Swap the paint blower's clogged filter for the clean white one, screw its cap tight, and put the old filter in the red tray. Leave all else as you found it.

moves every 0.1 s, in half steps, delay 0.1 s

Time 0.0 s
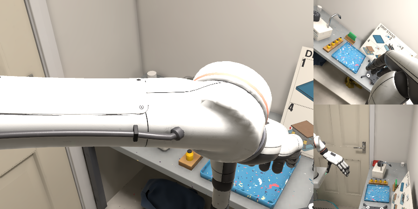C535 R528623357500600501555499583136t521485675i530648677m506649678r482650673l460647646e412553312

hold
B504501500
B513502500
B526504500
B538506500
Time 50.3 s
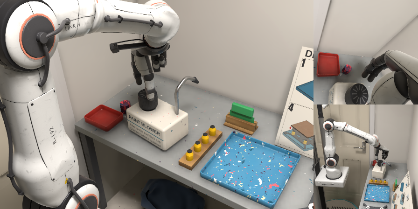C535 R482650488501600500467500595073t521519676i534614678m509614678r486557588l469556580e449553375

R471498553499464503500r500500503
R475502547501468502500r500500503
R479506538501474502500r500500503
R489512522501486502500
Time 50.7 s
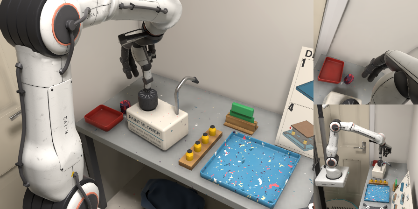C535 R476649498501600500446501584073t521519676i534614678m509614678r486557591l470555585e453555385

R496516506
R499510498503500501500
Rr500500501
hold
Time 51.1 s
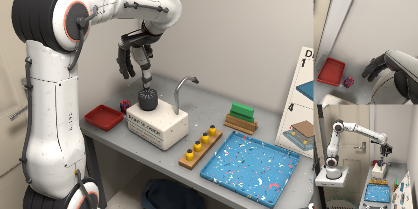C535 R475652501500600500440501580073t521519676i534614678m509614678r486557593l470555585e455556390

hold
R509506500
R525506505t500501501
R539506498
R544506477
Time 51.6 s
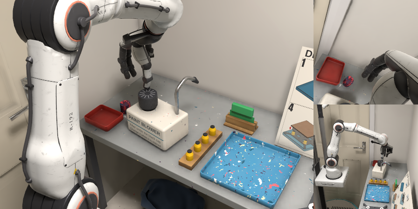C535 R476652502501600499441501580073t524519676i534614678m509614678r486557594l470555585e456556391

R532508457t496500500
R509508444t495498500
R483508446t495496500
R462508457t498494500
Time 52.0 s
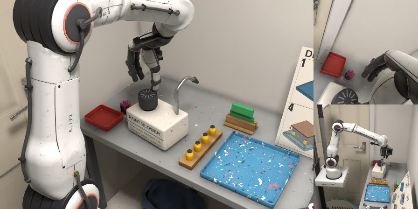C535 R482652494500600500441500580069t520524677i534614678m509614678r486557594l470555585e454555384

R449508479t500494500
R445506506t503495500
R455506530t505497501
R475506547t506501501
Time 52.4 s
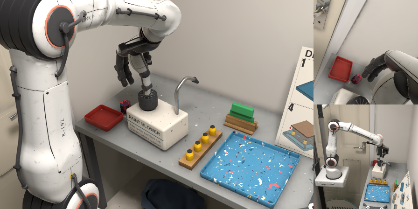C535 R473652491501600500440501580077t516516676i534614678m509614678r486557594l470555585e451554381

R501506551t504504500
R526506547t502507500
R545506531t499507500
R558506508t497506500
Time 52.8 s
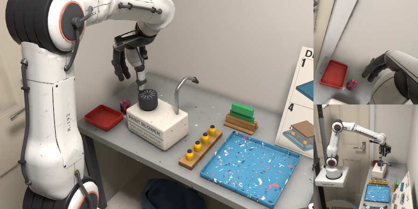C535 R473652502501600499441502580076t525516677i534614678m509614678r486557594l470555585e456556391

R553506482
R542508458t495502500
R519508445
R495508442t496497500
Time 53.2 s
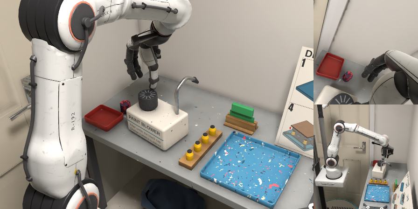C535 R482652498500600500441500580068t522525676i534614678m509614678r486557594l470555585e456556388

R470508450t498495500
R452508468t501495500
R445508494t503495500
R449506519t505497501
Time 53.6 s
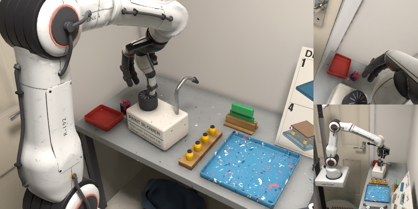C535 R477653490501600500440500580072t516520676i534614678m509614678r486557594l470555585e452554382

R464506539t506500501
R488506551t506503501
R514506549t504506500
R536506540t501507500
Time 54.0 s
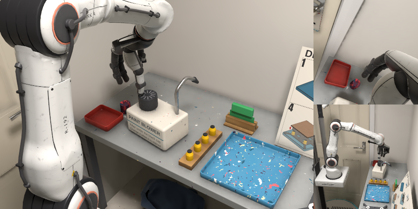C535 R470653498501600499440502580079t523513677i534614678m509614678r486557594l470555585e453555386

R552506518t498507500
R558506495
R550508470t495503500
R533508450t494500500
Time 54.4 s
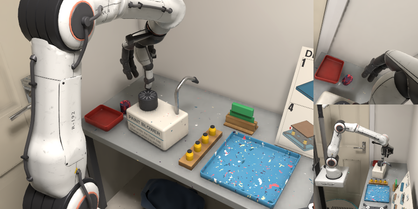C535 R479653502500600499441501580070t526522677i534614678m509614678r486557594l470555585e457557392

R507508443t495497500
R482508444t497495500
R460508457t500494500
R444508479t502494500
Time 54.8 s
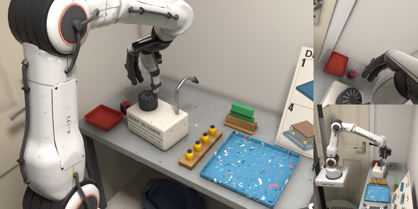C535 R481653492501600500440500580069t518524676i534614678m509614678r486557594l470555585e455555385

R446506508t504495501
R456506532t505498501
R476506546t505501501
R500506552t504504500
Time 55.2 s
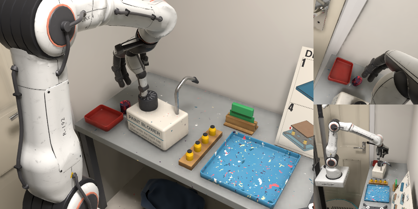C535 R470654495501600499440501580079t520513677i534614678m509614678r486557594l470555585e452554385

R526506547t502506500
R548506532t499506500
R555506506t497506500
R552506478t496504500
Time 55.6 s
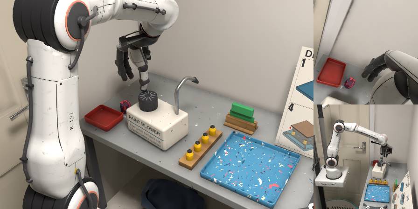C535 R476654503501600499441501580074t526518677i534614678m509614678r486557594l470555585e457557392

R535508462t495502500
R514508457t495497500
R500508464t496493500
Rt499490501
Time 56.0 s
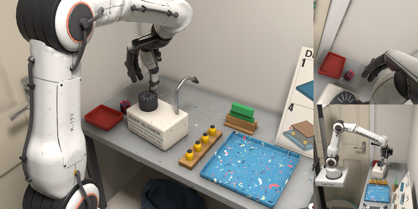C535 R481654498500600500441500580064t521528676i534614678m509614678r486557594l470555585e457556389

Rt501489501
Rt502488501
Rt502487501
R501500493501496502500t503484501i500503500m500503500
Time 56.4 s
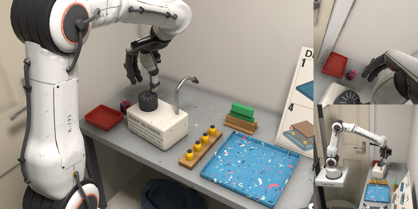C535 R481654496501600500440500580068t519525676i534614678m509614678r486557594l470555585e456555388

R503490492501488502500t503479500i500508500m500508500
R503482489501480502500t502483499m500508500
R504482482501472502500t500498500
R506490477498468501500t499506500
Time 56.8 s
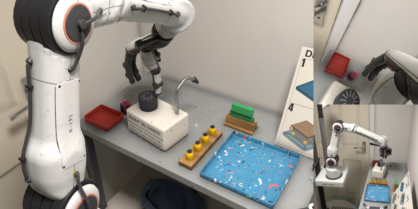C535 R481652495500600500434500575095t522504676i534620678m509620678r486557594l470555585e457556388

R507498474498466501500
R506502472498466501500t500505500
R506502472498466501500
R505500475498470501500
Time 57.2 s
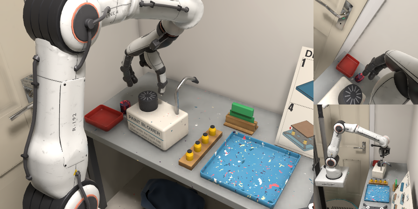C535 R482651489500600501415500553090t521510676i534621678m509622678r486557594l470555585e460557392

R505502479498478501500
R503500487497486499500
hold
hold
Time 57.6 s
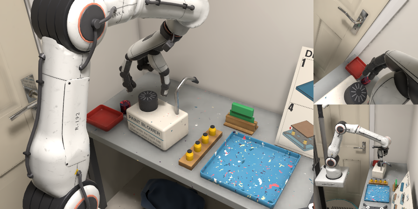C535 R483651486500600501408500540090t521511676i534621678m509622678r486557594l470555585e461558394

R501522497498500501500t500503500i500497500m500497500
R500542496t500509500i500492500m500491500
R498546496t500512500i500488500m500488500
R499532498t500512500i500488500m500488500
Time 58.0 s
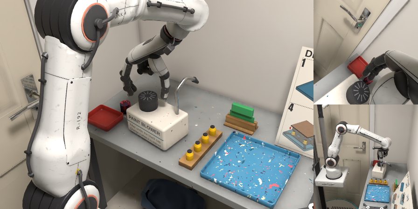C535 R483658486500600500408500540079t522516677i534616678m509616678r486557594l470555585e463559396

R501514497t500510500i500488500m500488500
R500504496t500509500i500488500m500488500
Rt500509500i500495500m500494500
Rt500497500i499500500m500499500
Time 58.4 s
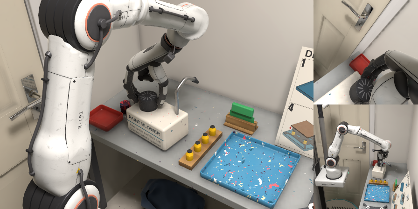C535 R483661486500600500408500540054t521527677i534603678m509602678r486557594l470555585e463559396

Rt501511498i499494499m500494498r500500498l500501498
R499498498500502500500t502524495i498486497m499487496r500500496l501500496
R501498497500510500500t503536491i498481496m499482494
R501498497500520500500r500500496l501501496
R501498497502524499500t504536491i498480496m500481494r500500496l501501496
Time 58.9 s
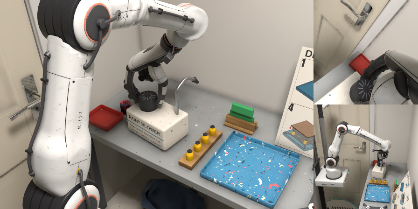C535 R483661485500600500409500542051t521528676i534601678m509601678r486557590l470555582e463559396

R499498498502526499500i498480495r500500496
R499498498502526499500t504534491i498481495m499482494r499501496l500501497
R501498497502528499500t505532492i497483496m499483495r499501496l500501497
R501498497502528499500t505530493i497485496m499484495r499501496l500501497
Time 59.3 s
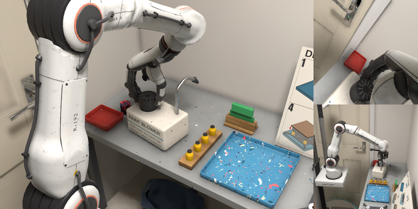C535 R483661485500600500421500561050t519528676i535600678m509600678r486557585l470557577e459556390

R502498499500526500500t505529494m500485496r500501496l500501497
R502498499500528500500t506528494i498486497l500501497
R501498497502528499500t506527494m499486495r500502498l500501498
R501498497502528499500
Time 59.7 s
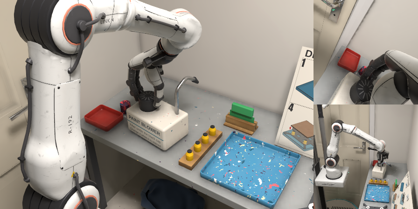C535 R483661486499600499435500576051t519528676i535600678m510601678r486558581l469558573e456555385

R501498497502528499500t507526495i497486497r499502499l500501499
R502498499502528499500i497487497r499502499
R501498497500498500500t512525495
hold
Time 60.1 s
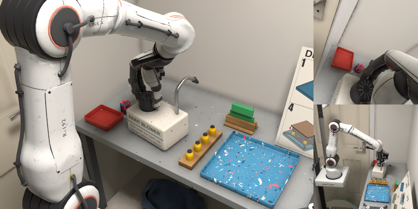C535 R483661486499600500448500585051t515529676i535600678m509601678r486560580l469560572e453554381

hold
R497498495500502500500
hold
Rt510523496m500488497
R497500495t504510499i499494499m500495499
Rt500499500i500501500m500501500
R497502495t500499500
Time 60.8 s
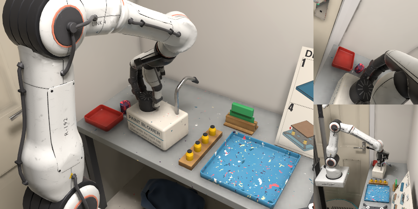C535 R483661486499600500443500582052t518528676i535601678m508601678r485561580l469560572e454554383

R498502496t501498500i500502500m500502500
Rt501498500i500502500m500502500
R498500496t501496500i500504500m500503500
R498482496t502493500i499509500m500510500r500499502l501498505
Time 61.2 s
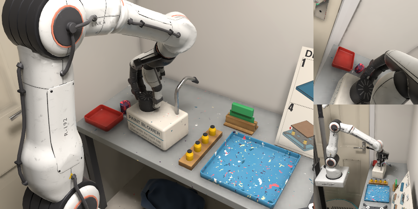C535 R483661485499600500443500582056t518525676i535603678m508603678r485561580l469560572e454554383

R499458498t502495500m501508500r500497509l500498504
R492434506t502498500i499505500r500498506l501497508
R483420520r500499504l501499504
R463446542t501501500r501498505
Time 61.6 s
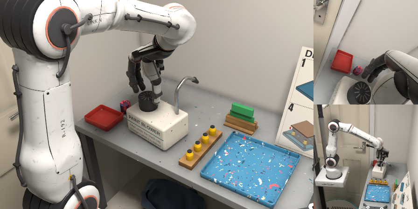C535 R482651487499600500443499582070t520520676i534612678m509612678r486558587l469557578e452554380

R444490562500498500500l500500502
R433526575r500498504l500500502
R433540575500498500500r500500503l500500502
R441558564502498499500l501500502
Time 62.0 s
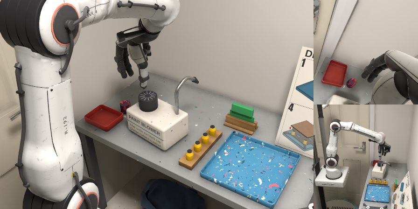C535 R470650500500600499443501582070t521521676i534612678m509612678r486556591l469557581e453555388

R452578551504498500500r500501502l501500502
R469586532
R483586515l500499502
R495566503504498500500
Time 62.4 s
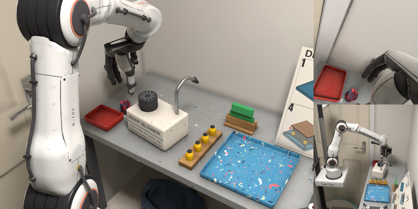C535 R461664510500600498442502581070t521521676i534612678m509612678r486557594l470557583e455558397

R499542498
R501520497
hold
R500500496
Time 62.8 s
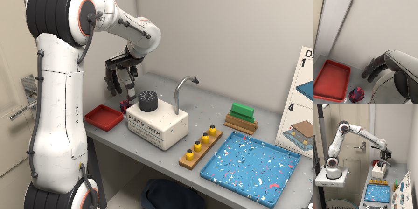C535 R460674511500600499441501581070t521521676i534612678m509612678r486557594l469555584e456560401

hold
R501500497t500501501i500498500m500498500
R504512498t500507501i500493500m500493500
R504528498t501512500i500487500m500487500
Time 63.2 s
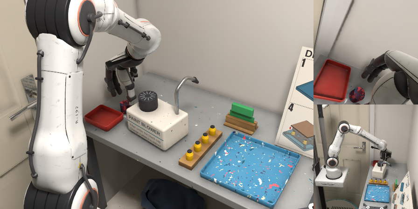C535 R460675511500600500441500581068t521521677i534611678m509611678r486557594l469555584e456560402

R503534496t500512500i500487500m500487500
R501528497t500512500i500487500m500487500
R501514497t500510500i500494500m500489500
R501504497t500510500i500493500m500494500
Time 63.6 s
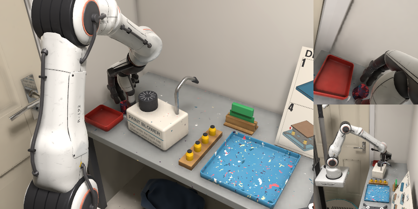C535 R461681511500600500441500581038t521536677i534595678m509595678r486557594l469555584e457561405

Rt500505499m500496499
Rt500505498i500496499m500496498
Rt501513496i499493498m500492497r500501496l501501497
Ri499495498r500500496l501501496
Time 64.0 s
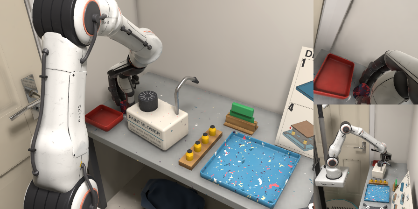C535 R461682511500600500441500581030t521540677i534591679m509591678r486557594l469555584e457561405

Rt501514497i499494499m499492498r500500496
Rt501513497i499494498r500500496l501501496
Rr500500496
R498482496t501512497i499495498m500493497r500500496l501501497
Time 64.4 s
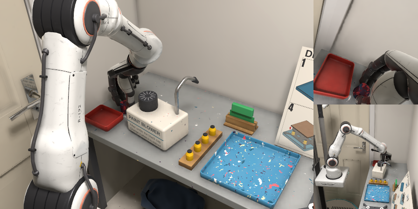C535 R461682511500600500441500581028t521541677i534590678m508590678r486557588l470557579e457561405

R498462496t501511498m500494498r499501496l500501497
R480448483r499501496l500501497
R456448466r499501496l500501497
R432464451t500513497r500501497l500501497
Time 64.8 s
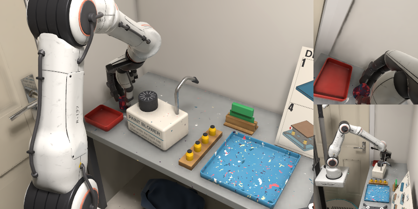C535 R458674509500600500441500581029t522540677i534590678m509590678r486558583l470558575e454558397

R423486447m500493497l500501497
R440508457t501514496i499494499r500502498
R467520474
R486518487499500503500r499502499
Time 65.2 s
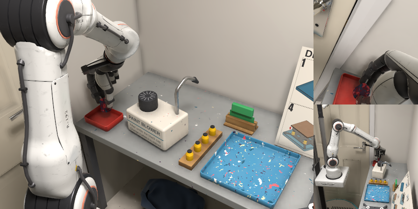C535 R444672499501600500441500581028t521541677i534591678m509590678r486559580l469560572e449555388

Rt500510498i499496499m500494498r499502499
Rt500509498
R502498499
Ri500496499
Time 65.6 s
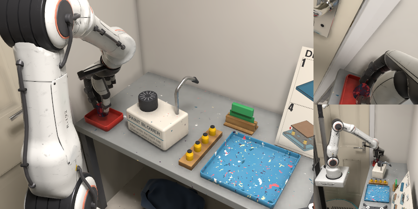C535 R443674498500600500441500581029t521540677i533591678m509590678r485561579l469560572e449555389

Rm500495498
R501502497
R501514497
R499524498
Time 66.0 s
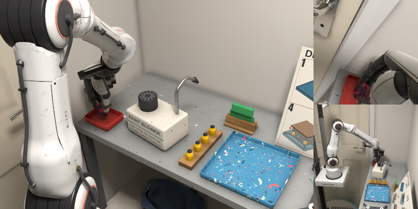C535 R443674498500600500441500581029t521540677i534591678m509590678r485561579l469560572e449555389

R500526500
R501522497
R501516497
R501510497
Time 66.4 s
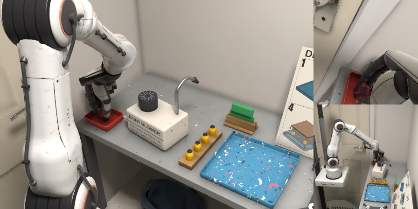C535 R443680499500600499441500581029t521540677i534591678m509590678r485561579l469560572e450556392

hold
Rt500511498m500494498
Rt500513497i499495499m500493498
Rt501515496i499494498m499492497
Rt500510498i499496499m500495498
Rt500502500i500499500m500499500
R501500497t500499500i500501500m500501500
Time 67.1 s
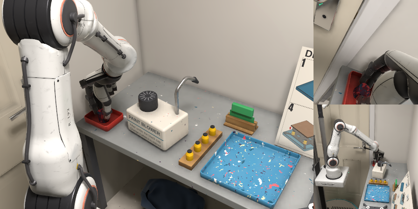C535 R443681499500600500441500581029t521540677i534591678m509591678r485561579l469560572e450556393

Rt500498500i500502500m500502500
Rt500498500i500502500m500502500
Rt500498500i500503500m500503500
R502492499t500494500i500507500m500507500r500499502l500499502
R502474499t500489500i500512500m500512500r501495505l501496504
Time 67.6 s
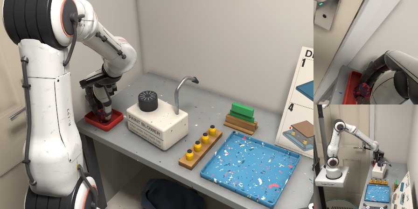C535 R443681498500600500441500581034t521538677i534593678m509593678r485561579l469560572e450556393

R500450496t500485500i500516500m500516500r500499507l500498506
R500422487i500513500m500513500r500499505l502496506
R499404476r500500503l501499508
R501400463r500501505
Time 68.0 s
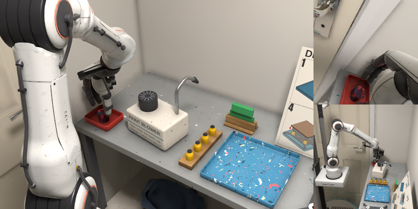C535 R442669497500600500441499581067t521523677i534611678m509611678r486558587l469555579e448554382

R500406455r500501505
R499416458r500500503l500500502
R500430464r500499502
R501452475r500499502
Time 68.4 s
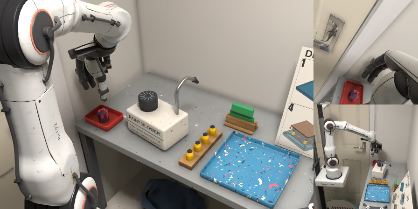C535 R442651490500600501441499581069t521521677i534612678m509612678r486559591l470555584e445553370

R502474486r500499502
R501490493r500499502
R501496497
hold
